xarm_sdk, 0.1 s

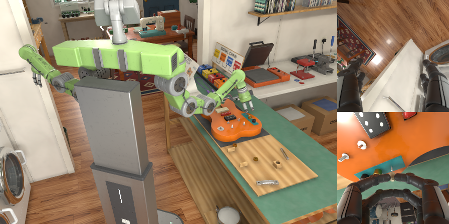R 580 -532 99, 11 -36 -93, 96 28 0, 6, tips 18 -11 130, 18 10 131, -18 6 130, -18 -6 130. L 332 791 305, 49 23 -84, -87 19 -45, 126, tips 18 74 147, 18 -74 147, -18 -74 147, -18 74 147. Base. Camera -885 -552 966, 79 31 -52, 33 -94 -5
right.set_servo_cartesian([580.3, -531.8, 99.4, 179.7, 21.9, 105.9])
right.set_gripper_position(39)
right.move_thumb(18.0, -11.3, 130.5)
right.move_index(18.4, 10.5, 130.7)
right.move_middle(-18.4, 5.9, 129.7)
right.move_ring(-18.4, -5.8, 129.9)
left.set_servo_cartesian([331.8, 791.3, 304.6, -151.6, 17.3, -93.3])
left.set_gripper_position(850)
left.move_thumb(18.4, 74.0, 146.6)
left.move_index(18.4, -74.1, 146.5)
left.move_middle(-18.4, -74.1, 146.5)
left.move_ring(-18.4, 74.1, 146.5)
base.move(0.0, 0.0, 0.0)

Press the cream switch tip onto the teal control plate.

right.set_servo_cartesian([580.3, -531.7, 93.6, 179.7, 21.8, 105.8])
right.set_gripper_position(0)
right.move_thumb(18.1, -5.4, 126.5)
right.move_index(18.4, 2.4, 125.9)
right.move_middle(-18.4, -1.1, 125.7)
right.move_ring(-18.4, 1.2, 125.9)
left.set_servo_cartesian([331.9, 791.3, 304.6, -151.6, 17.3, -93.4])
